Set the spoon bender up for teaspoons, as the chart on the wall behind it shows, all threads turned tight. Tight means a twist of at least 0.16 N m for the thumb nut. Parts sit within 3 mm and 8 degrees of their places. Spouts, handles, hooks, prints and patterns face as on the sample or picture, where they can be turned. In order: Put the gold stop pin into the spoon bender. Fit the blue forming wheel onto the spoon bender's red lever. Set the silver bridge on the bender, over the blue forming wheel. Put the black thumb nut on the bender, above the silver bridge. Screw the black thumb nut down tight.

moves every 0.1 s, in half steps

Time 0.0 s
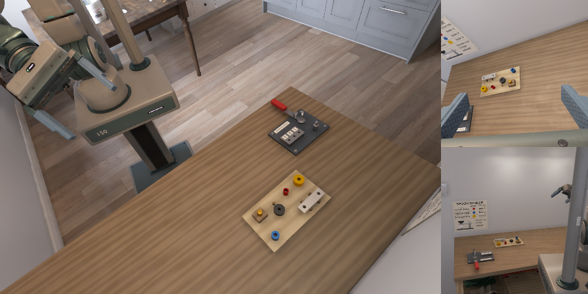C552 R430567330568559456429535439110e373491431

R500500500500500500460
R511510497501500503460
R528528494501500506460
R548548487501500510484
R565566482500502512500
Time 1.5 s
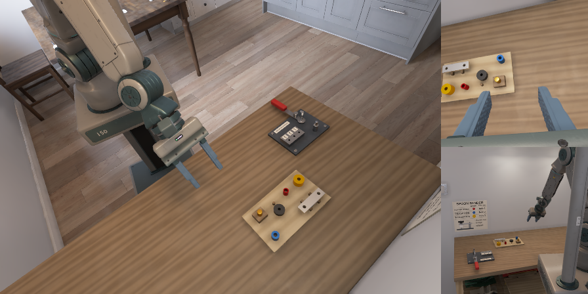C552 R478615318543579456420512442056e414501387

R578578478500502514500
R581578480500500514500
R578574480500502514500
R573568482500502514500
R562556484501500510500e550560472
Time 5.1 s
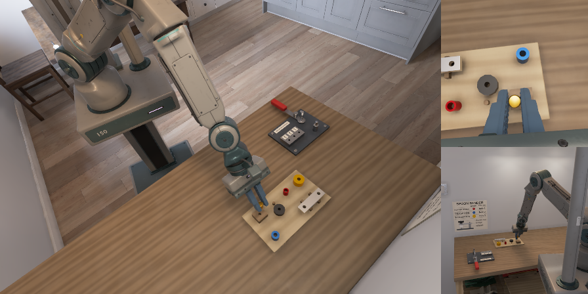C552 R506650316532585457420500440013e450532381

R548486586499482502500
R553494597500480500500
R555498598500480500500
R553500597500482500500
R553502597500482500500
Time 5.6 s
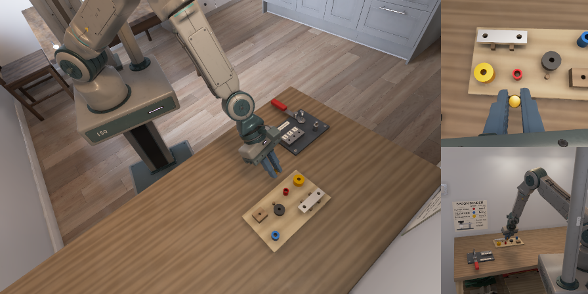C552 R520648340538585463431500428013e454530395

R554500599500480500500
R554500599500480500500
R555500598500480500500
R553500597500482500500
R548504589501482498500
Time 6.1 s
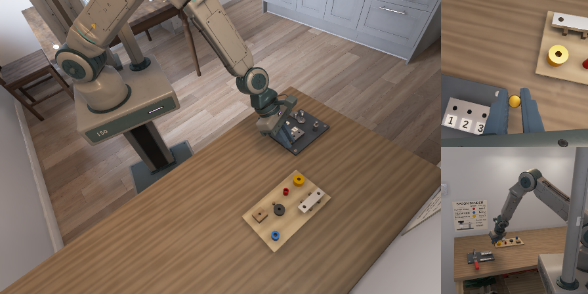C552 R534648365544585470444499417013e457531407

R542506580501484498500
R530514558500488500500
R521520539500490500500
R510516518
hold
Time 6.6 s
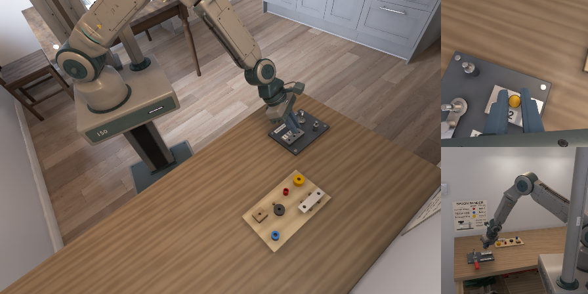C552 R541652379547584475453500412013e460535412

hold
hold
hold
R498504499
R498508499
R500512500
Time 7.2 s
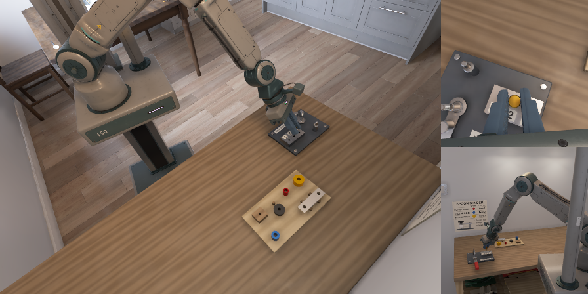C552 R541652379547584475453500412013e461536413

R500512500
R500512500
R500510500
R500510500
R500512500
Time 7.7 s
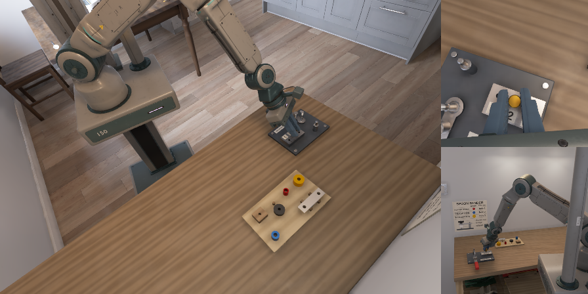C552 R541656379547584475453500412013e462538414

R498512499
R498512499
R498508499
hold
hold
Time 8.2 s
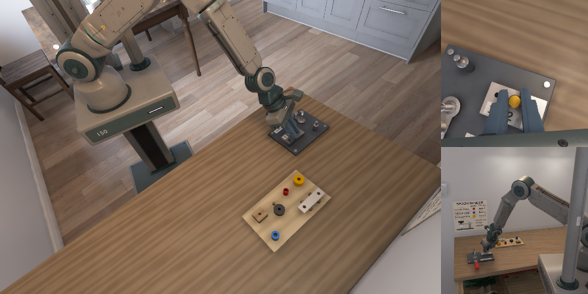C552 R541658379548584475453500412013e463540415

R500502500499500502514
hold
R500500500500500500500
hold
R500496500
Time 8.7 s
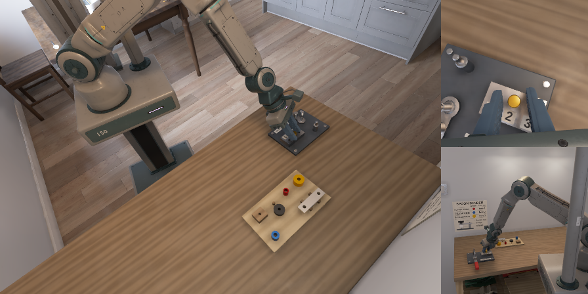C552 R541658379547584475453499412027e463540415

R500490500
R500482500
R500474500
R497468489500502500508
R490466470500506500500
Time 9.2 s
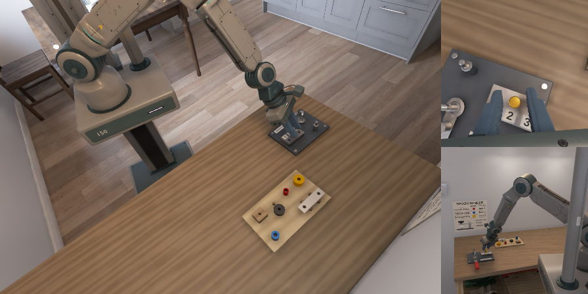C552 R541654378547584474453499412029e461536413

R481472443500512500500
R473482419500516500500
R467492402500518500500
R464496395500518500500
R462500394500518500500
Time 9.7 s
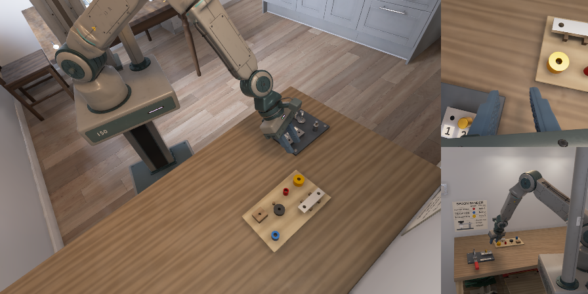C552 R534649358543584468441499419035e458533401

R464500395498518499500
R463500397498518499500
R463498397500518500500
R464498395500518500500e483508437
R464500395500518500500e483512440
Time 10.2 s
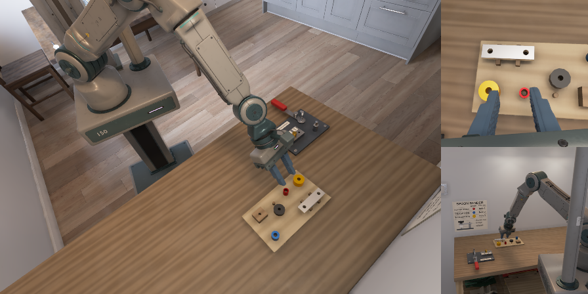C552 R524649330538584461429499430035e454534386

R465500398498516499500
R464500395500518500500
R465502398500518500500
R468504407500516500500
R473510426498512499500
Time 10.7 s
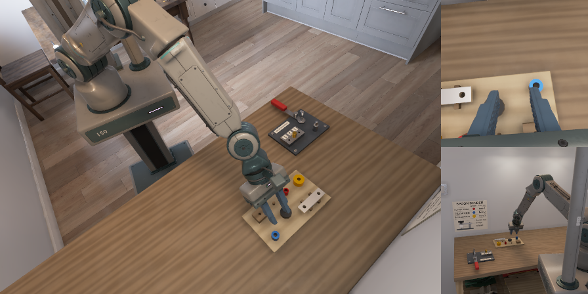C552 R516650304531584456419499441035e448539369

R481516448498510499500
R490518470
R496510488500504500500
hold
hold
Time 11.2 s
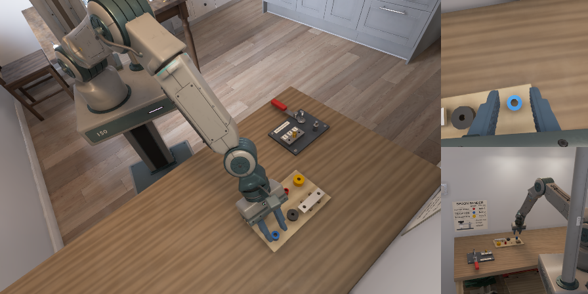C552 R513653297529584454416499446035e448543365

R500500500
R500508500
R500520500
R502532501501500498500
R502536501
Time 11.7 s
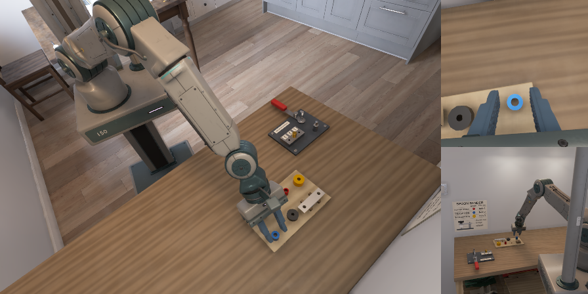C552 R513655297529584454416499446035e449546365

R500534500
R499526502
R500516500
hold
hold
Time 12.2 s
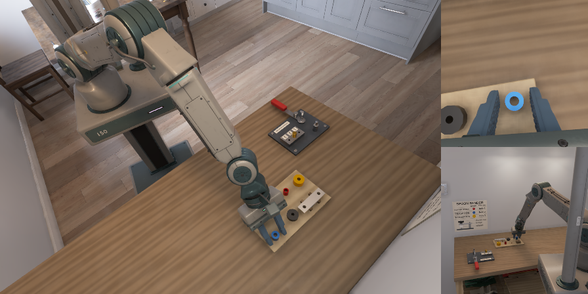C552 R513662297530584454416500446035e451550365

R500500500500500500465
hold
R500500500
hold
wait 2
R500492500
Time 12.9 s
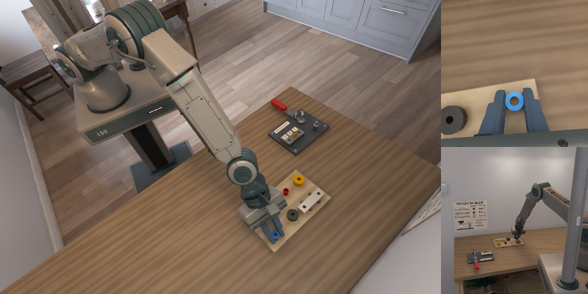C552 R513662297530584454416500446020e451550365

R500482500
R500474500
R499468502500498500500
R503452507500494500500
R507438519500490500500
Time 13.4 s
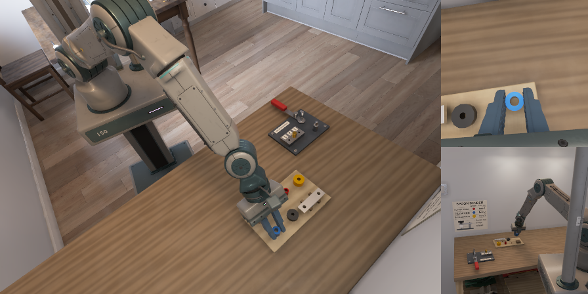C552 R514653298531584455418500443020e448544365

R518438547500486500500
R530450577500484500500
R537470599500484500500
R540488605500482500500e525474570
R540500605500482500500
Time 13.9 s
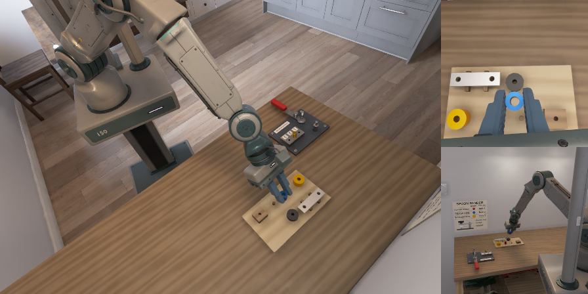C552 R522644320538584460427500432020e448533376

R542500606500482500500
R539500607500482500500
R539500607500482500500
R539500607500482500500
R540500605502484501500
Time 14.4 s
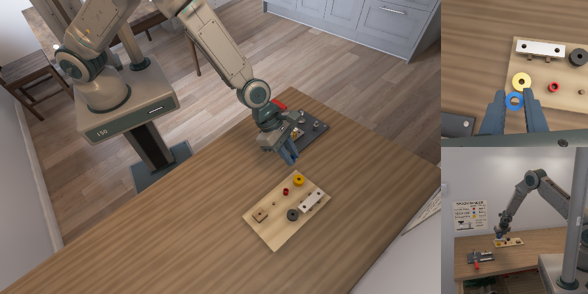C552 R532644347543584466439500421020e454531393

R540500605500482500500
R541500608500482500500
R540500610500482500500
R539500607500482500500
R539500604500482500500
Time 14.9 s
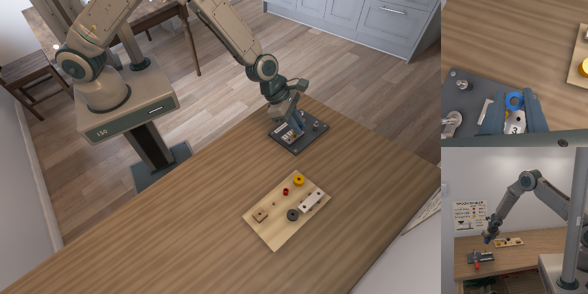C552 R543645375548584474452500412020e457531406

R539500604500482500500
R537502599500484500500
R532506588501486498500
R524516564500488500500
R515520540500492500500
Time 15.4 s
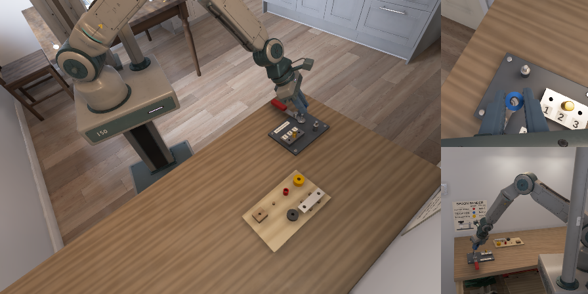C552 R551647397551584480464499407020e460534416

R507516519
R502506508501498498500
hold
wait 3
R498500499
R498504499
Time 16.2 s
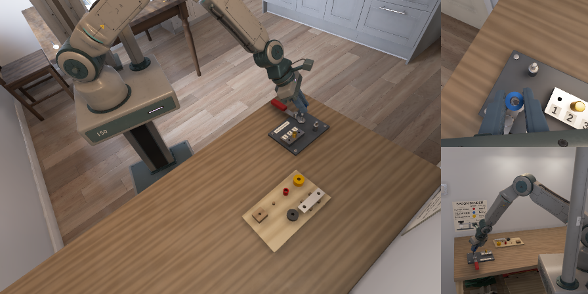C552 R551648399551584481465500406020e461536417

R498508499
R500512500
R500512500
R500510500
R498510499
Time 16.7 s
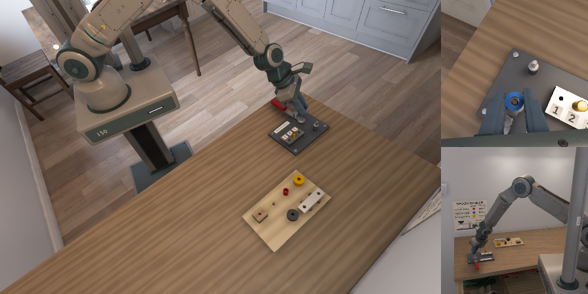C552 R551651398551584481465500406020e462538418

R498512499
R498512499
R500512500
R500510500
R500512500
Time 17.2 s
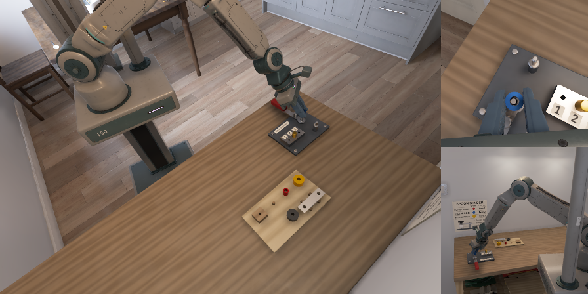C552 R551654398551584481465500406020e463540419

R500512500
R500512500
R500510500
R498514499
R498512499
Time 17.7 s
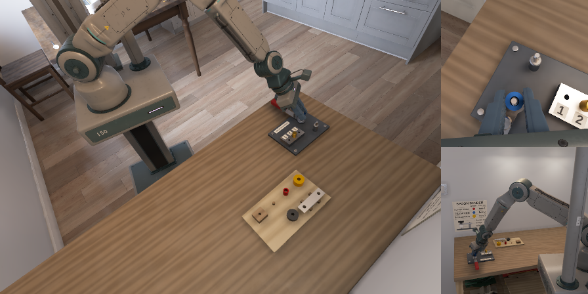C552 R551657399551584481465500406020e464542421

R498512499
R498512499
R498512499499500502500
R498510499
R498506499
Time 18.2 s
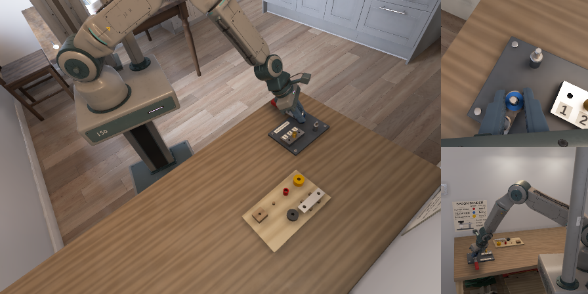C552 R551660399551584481465500406020e465544422

hold
hold
R498504499500500500513
hold
hold
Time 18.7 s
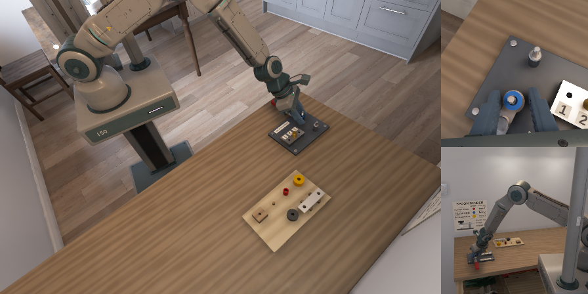C552 R551661398551584481465500406033e465545422

hold
R502490501
R502476501
R500460500
R498446499
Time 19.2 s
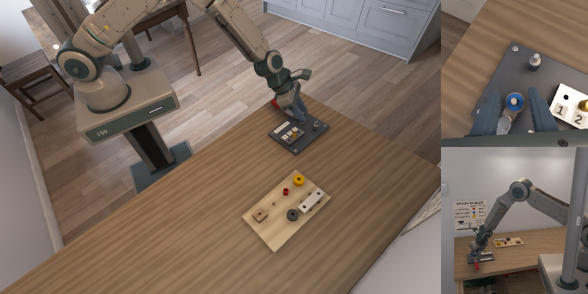C552 R551656398551584480465500406033e464542421

R497444486502494501505
R496454457502482501500
R492470426500472500500
R491488409500466500500e469496349
R488498405502464501500e460518326
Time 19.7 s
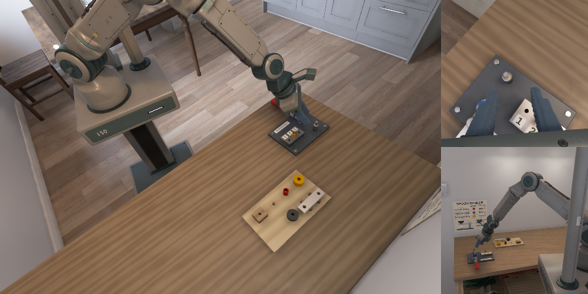C552 R549647384554584491485499401038e457534396

R487502400502464501500e444540310
R487504400501462498500e429566307
R487502395501462498500e418590317
R488502391501460498500e416610339
R487502388501460498500e422618371
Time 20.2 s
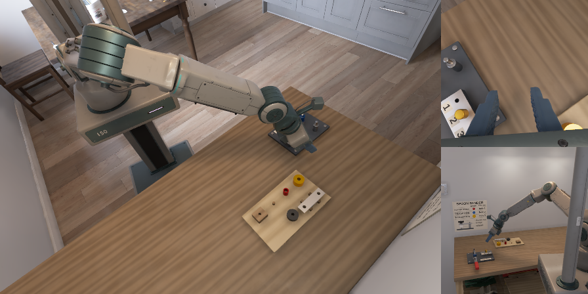C552 R546647357553584510519500402038e440552351

R484504389501460498500e438618407
R483504391500460500500
R485504392500458500500
R485508399500460500500
R487514412500466500500
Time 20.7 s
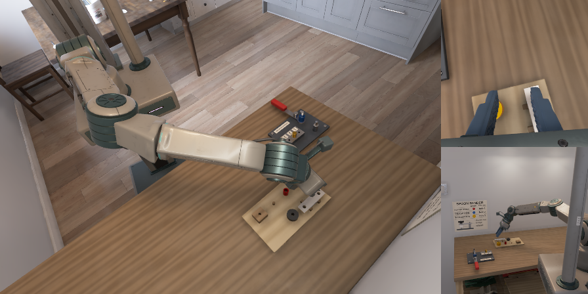C552 R542649329546584528551501414038e432580337

R489518434500474500500
R493522458500480500500
R497516479498488499500
hold
hold
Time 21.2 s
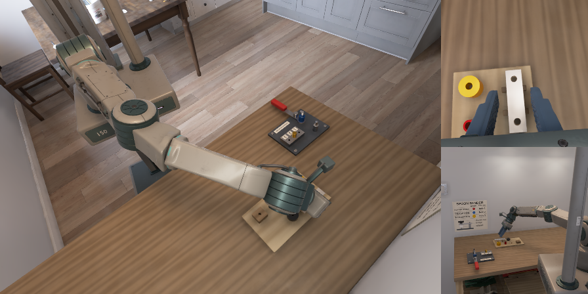C552 R541652321543584534562500421038e439590342

hold
R502514501499500502500
R501528503
R501538503
R500534500
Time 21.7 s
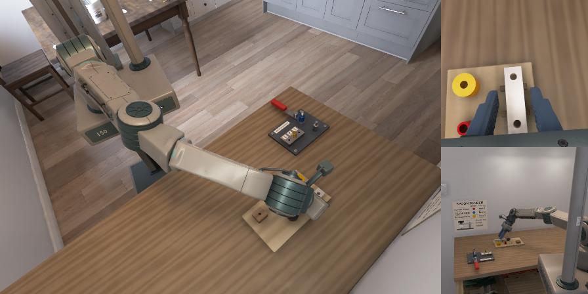C552 R541657322542584534562500421038e440592343

R500528500
R500520500
hold
R500504500
hold
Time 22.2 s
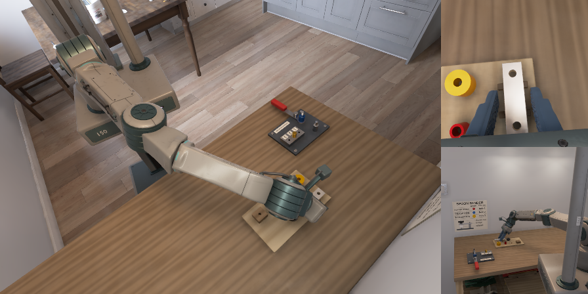C552 R541661322542584534562500421038e441595344

R500500500500498500462
hold
hold
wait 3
R500492500
R500484500
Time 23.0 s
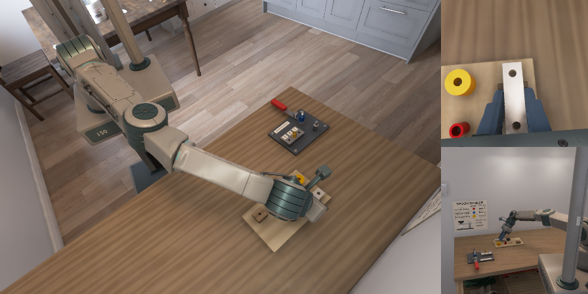C552 R541661322542584534562500422023e441595345

R500474500
R500466500500504500500
R503452507500514500500
R505444515500526500500
R509450531498534499500
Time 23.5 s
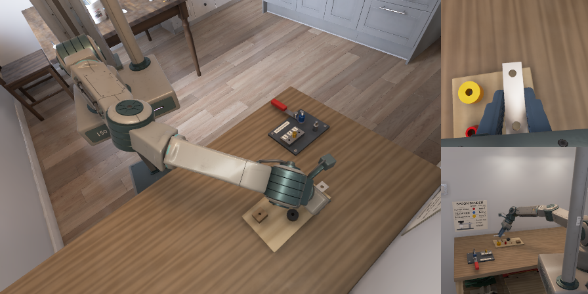C552 R542653323544584531557500418023e436586339

R513462548501538498500
R514478561501538498500e482420496
R514488565500538500500e498420511
R513496567500538500500e517422525
R514498568500536500500
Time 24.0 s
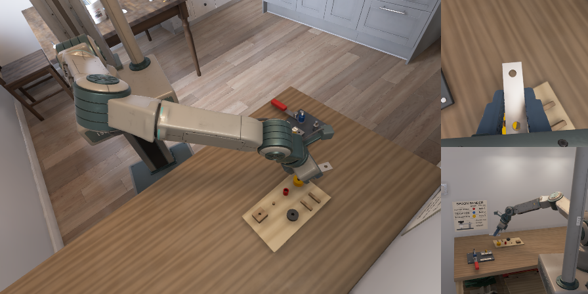C552 R545646338553584512523499403023e432567339

R514500565500538500500
R514498565502538501500
R514498565502538501500
R512500564500538500500
R511500566500538500500
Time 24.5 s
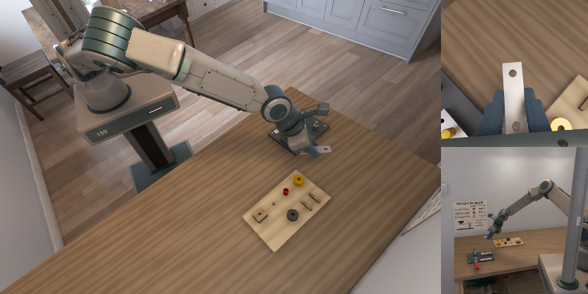C552 R549646354554584494490500400023e445547359

R511498566500538500500
R510498563500540500500
R513498562500540500500
R512500564499540502500
R510500563499538502500e535500618
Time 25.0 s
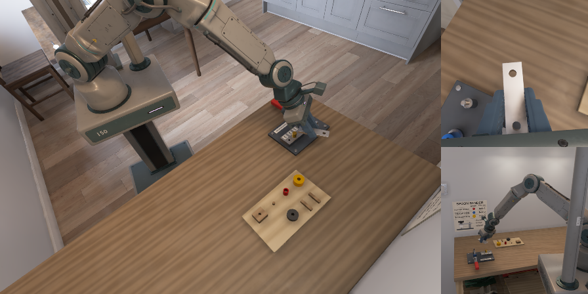C552 R552646371549584477457500410023e458538392

R509500565498538499500e528506607
R511498566498538499500e522514589
R507504564500538500500
R509508562500538500500
R506516551500532500500
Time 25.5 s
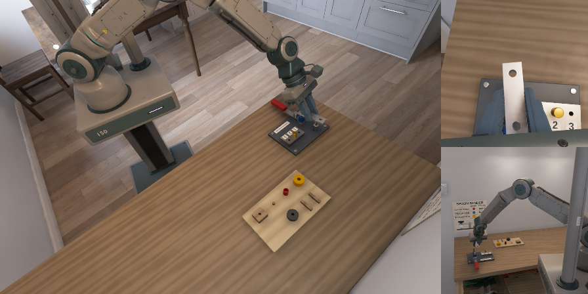C552 R554646386540584463432500427023e464542414

R504520535499526502500
R502514515
R501504506500506500500
R497500501
hold
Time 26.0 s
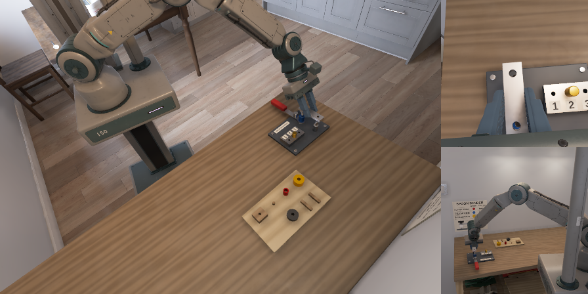C552 R555649393533584457421500439023e466546419

hold
R498504499500498500500
R498508499
R497512498
R498512499
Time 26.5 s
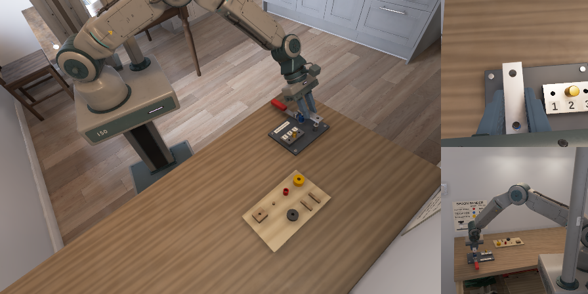C552 R554651393533584457421500438023e466547419

R500512500
R500510500
R500514500
R500512500
R498512499
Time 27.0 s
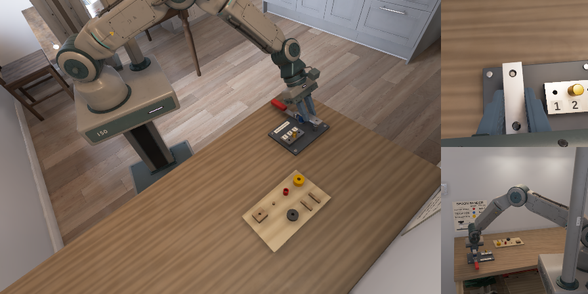C552 R554654393533584457421500438023e467549419

R498512499
R498510499
R498510499
R498510499
hold
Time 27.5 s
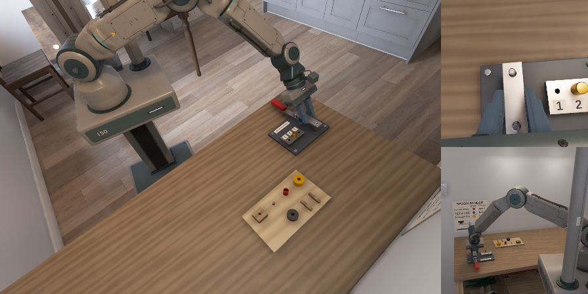C552 R554657393534584457421500438023e468551420

R498504499
hold
hold
R500500500500500500500
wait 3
R500500500500500500513
hold
hold
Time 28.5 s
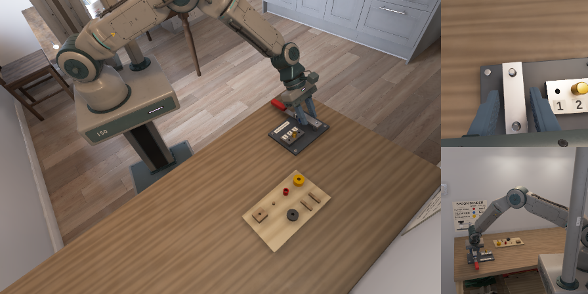C552 R554657393534584457421500438036e468551420

hold
R498496499
R498492499
R498484499
R500476500
R498470492501498503510
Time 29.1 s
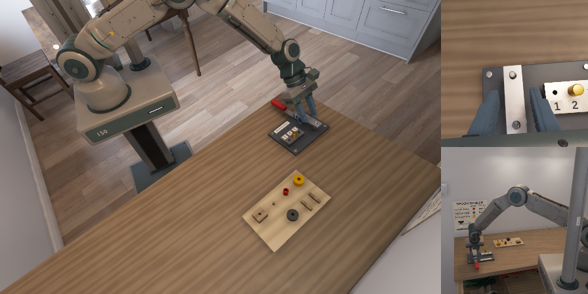C552 R554653393534584457422500438036e467549419

R488470474504496505500
R475474449509496508500
R464482426511494512500
R456494409512492515500
R453502402515490514500
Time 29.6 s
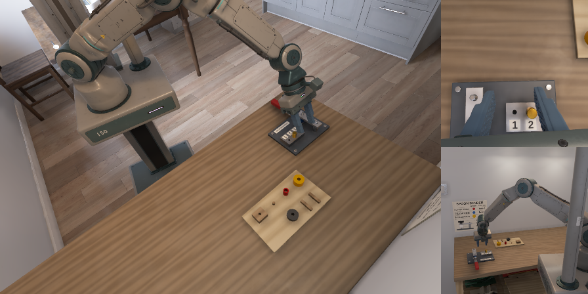C552 R546649376527590466425498433046e463542403

R453502402515490514500
R453502402515490514500
R452504404515492514500
R451504401514492516500e464516407
R453502402514490516500e461524407
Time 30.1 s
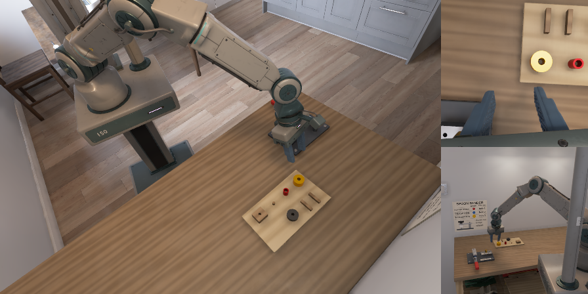C552 R534650350517596480432497427046e454542376

R453502402517490515500e457534403
R451502401515492514500e459538411
R451502401514492516500
R454504408514490516500e466552434
R457508414513492513500e472558440
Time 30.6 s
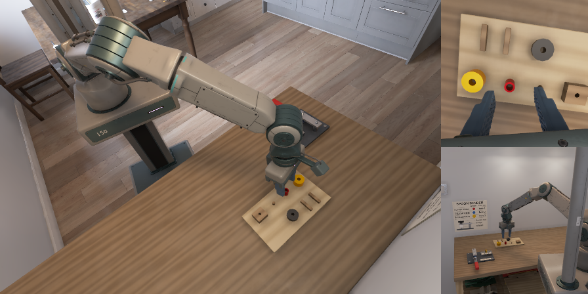C552 R523650328506600493438498422046e444553355

R462512425510494511500
R473518448508494510500
R484520469506496506500
hold
R498502496500500500500
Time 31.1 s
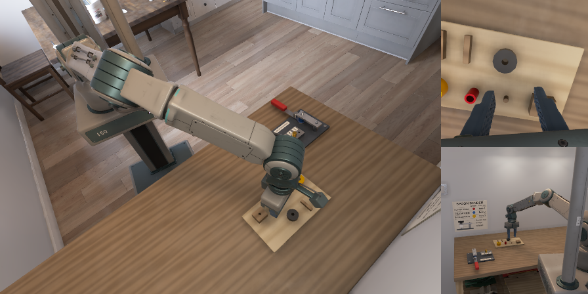C552 R517654315500600500441500419046e442563348

hold
hold
hold
R517500492
R533502485
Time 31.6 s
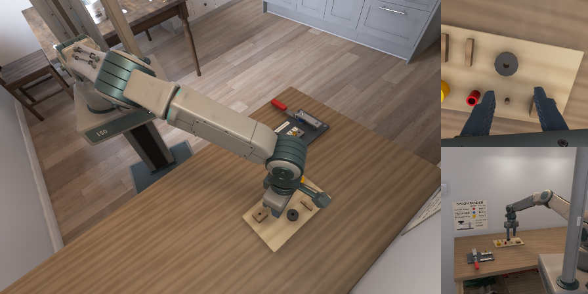C552 R519654314500600500441500419046e443565348

R541510483
R538516484
R524528489
R510538495
R502534497
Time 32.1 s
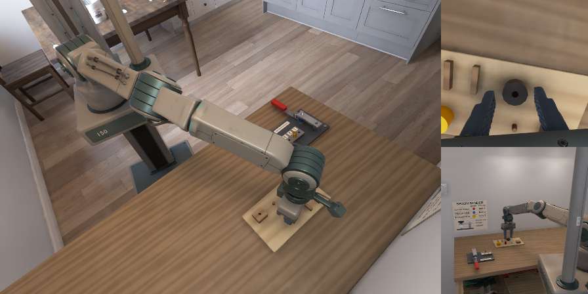C552 R526659312500600500441500419046e451581354

R501526498
R500514500
hold
hold
R500500500500500500460
